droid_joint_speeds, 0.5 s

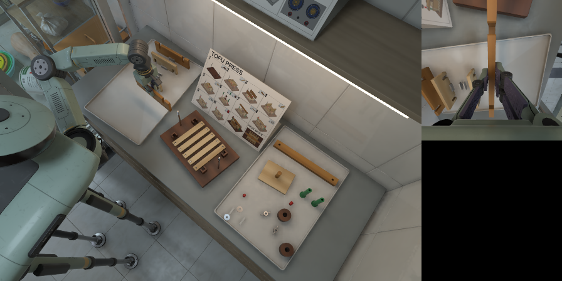R joints -61 110 69 118 63 98 40, 611 -20 170, 1 0 -100, -98 21 -1, 12. Torso joints 615. Base. Camera 138 -581 1212, 34 19 -92, 49 -87 1

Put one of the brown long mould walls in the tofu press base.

[0.49, 0.07, -0.09, 0.33, -0.14, -0.16, -0.67, 0.95, 0.000, 0.000, 0.000, 0.000]
